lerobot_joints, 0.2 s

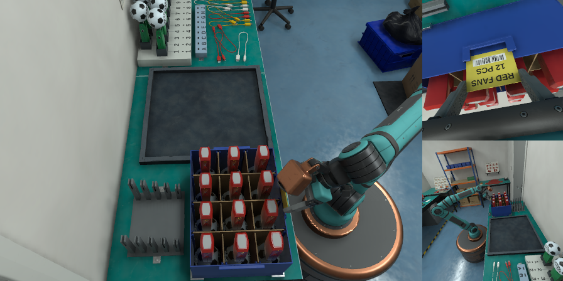R joints -42 -33 122 -28 60 45, 401 184 210, 66 5 -75, -7 100 0, 89. Base. Camera 596 547 1014, 2 -55 -83, -100 -4 0
{"j1.pos": -42.0, "j2.pos": -33.1, "j3.pos": 122.0, "j4.pos": -28.0, "j5.pos": 59.7, "j6.pos": 45.4, "grip.pos": 81, "forward.pos": 0.0, "left.pos": 0.0, "turn_left.pos": 0.0}

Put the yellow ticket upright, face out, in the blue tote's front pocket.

{"j1.pos": -42.1, "j2.pos": -33.3, "j3.pos": 124.2, "j4.pos": -28.6, "j5.pos": 58.0, "j6.pos": 46.6, "grip.pos": 77, "forward.pos": 0.0, "left.pos": 0.0, "turn_left.pos": 0.0}
